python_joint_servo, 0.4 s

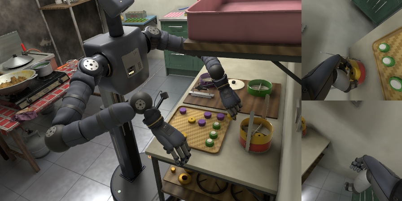R joints 54 62 -45 116 -126 81 -136, 539 -294 245, 0 0 -100, 100 0 0, 47, tips 15 16 124, 21 78 125, 4 79 125, -12 79 122, -28 81 109. L joints 56 43 -68 104 44 -58 2, 584 139 132, 29 22 -93, -60 80 0, 20, tips 15 -23 124, 16 -72 125, 7 -43 69, -10 -41 61, -21 -40 55. Torso joints 779. Base. Camera 858 -731 833, -56 62 -55, 79 60 -14
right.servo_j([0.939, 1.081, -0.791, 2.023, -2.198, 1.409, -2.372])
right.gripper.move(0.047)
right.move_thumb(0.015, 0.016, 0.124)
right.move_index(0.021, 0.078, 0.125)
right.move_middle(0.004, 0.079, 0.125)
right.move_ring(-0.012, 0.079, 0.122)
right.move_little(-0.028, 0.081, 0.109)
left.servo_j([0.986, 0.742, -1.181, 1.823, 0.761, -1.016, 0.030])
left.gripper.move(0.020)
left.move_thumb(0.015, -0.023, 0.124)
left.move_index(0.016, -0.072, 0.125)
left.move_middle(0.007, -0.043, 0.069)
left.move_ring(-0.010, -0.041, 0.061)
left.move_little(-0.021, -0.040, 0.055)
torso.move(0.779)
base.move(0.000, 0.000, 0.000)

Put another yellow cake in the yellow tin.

right.gripper.move(0.048)
right.move_little(-0.027, 0.081, 0.109)
left.servo_j([1.097, 0.581, -1.170, 1.376, 0.958, -0.897, -0.289])
left.gripper.move(0.005)
left.move_thumb(0.017, -0.027, 0.124)
left.move_index(0.015, -0.069, 0.125)
